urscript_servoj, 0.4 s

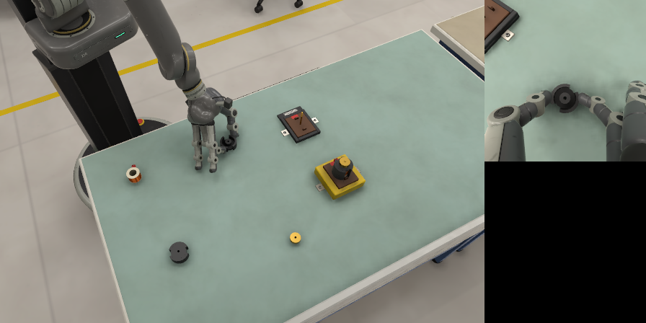R joints -8 34 5 125 11 -10 80, 604 127 25, 47 12 -88, 26 -97 0, 43, tips 0 -35 175, 30 111 168, 0 31 177, -30 111 168. Torso joints 817. Base. Camera 1124 -274 912, -41 36 -84, 69 72 -3
servoj([-0.1382, 0.5948, 0.0901, 2.1887, 0.1952, -0.1685, 1.3907])
rq_move(183)
set_thumb([0.000, -0.035, 0.175])
set_index([0.030, 0.111, 0.168])
set_middle([0.000, 0.031, 0.177])
set_ring([-0.030, 0.111, 0.168])
set_torso([0.817])
set_base([0.000, 0.000, 0.0000])

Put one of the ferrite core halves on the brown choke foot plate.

servoj([-0.2755, 0.5554, 0.0074, 2.1154, 0.2244, -0.0355, 1.3606])
rq_move(209)
set_thumb([0.000, -0.011, 0.168])
set_index([0.030, 0.109, 0.170])
set_middle([0.000, -0.003, 0.164])
set_ring([-0.030, 0.104, 0.172])
set_base([0.000, 0.000, 0.0005])
